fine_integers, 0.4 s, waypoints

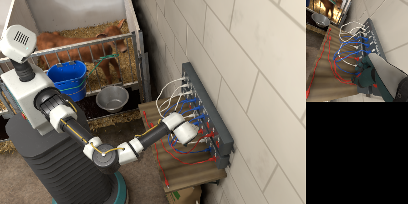R 415 -572 243, 2 -6 -100, 78 62 -2, 11, tips 15 28 125, 15 65 126, 6 44 74, -10 40 66, -22 39 60. Base. Camera -142 -1088 1350, 40 54 -74, 76 -64 -5
41526,-57191,24266,13404,27916,-665,1116,1505,2831,12463,1517,6517,12572,649,4377,7428,-1010,3986,6583,-2166,3869,5982,0,0,0

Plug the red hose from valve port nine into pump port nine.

42031,-44241,22773,19477,27987,1297,1071,1522,2843,12463,1507,6495,12570,644,4390,7437,-1022,4005,6510,-2140,3865,5991,-1,4,0
